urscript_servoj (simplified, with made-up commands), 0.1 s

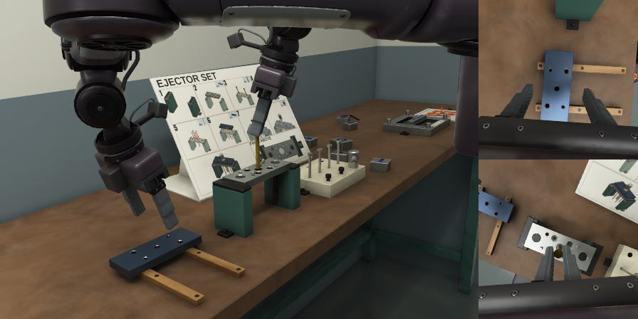R joints 116 20 -110 103 -64 6 -32, 509 -4 184, 27 14 -95, 45 -89 0, 13. L joints 96 51 -106 85 -68 20 -145, 536 238 87, -1 -33 -94, -100 3 0, 75. Torso joints 748. Base. Camera -15 655 375, 63 -72 -29, -76 -65 -4
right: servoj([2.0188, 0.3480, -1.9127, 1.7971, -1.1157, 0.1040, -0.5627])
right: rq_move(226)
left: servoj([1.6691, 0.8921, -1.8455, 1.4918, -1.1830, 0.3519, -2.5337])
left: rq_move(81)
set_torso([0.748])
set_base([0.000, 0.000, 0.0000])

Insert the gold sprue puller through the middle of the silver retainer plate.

right: servoj([1.9978, 0.3515, -1.9251, 1.8093, -1.0985, 0.0668, -0.5601])
right: rq_move(255)
set_base([0.000, 0.000, -0.0002])
